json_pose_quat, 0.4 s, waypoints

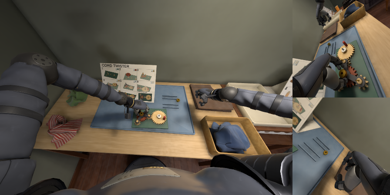R 469 -409 144, 0 0 -100, 100 0 0, 18, tips 17 24 106, 17 70 108, 6 43 74, -10 40 66, -21 39 60. L 452 -14 77, -1 0 -100, -16 99 0, 34, tips 15 -22 124, 24 -71 125, 7 -72 125, -10 -40 66, -22 -39 59. Camera 124 -8 691, 60 -7 -79, -12 -99 0
{"right": {"position": [0.469, -0.409, 0.144], "rotation": [0.001, 0.709, 0.706, 0.000], "gripper": 0.018, "thumb": [0.017, 0.024, 0.106], "index": [0.017, 0.070, 0.108], "middle": [0.006, 0.043, 0.074], "ring": [-0.010, 0.040, 0.066], "little": [-0.021, 0.039, 0.060]}, "left": {"position": [0.452, -0.014, 0.077], "rotation": [0.004, 0.079, -0.997, 0.001], "gripper": 0.034, "thumb": [0.015, -0.022, 0.124], "index": [0.024, -0.071, 0.125], "middle": [0.007, -0.072, 0.125], "ring": [-0.010, -0.040, 0.066], "little": [-0.022, -0.039, 0.059]}}

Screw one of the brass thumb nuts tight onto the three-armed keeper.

{"right": {"index": [0.017, 0.070, 0.107]}, "left": {"position": [0.453, -0.017, 0.078], "rotation": [0.000, 0.293, -0.956, 0.004], "thumb": [0.015, -0.023, 0.124], "index": [0.024, -0.072, 0.125], "little": [-0.021, -0.039, 0.059]}}
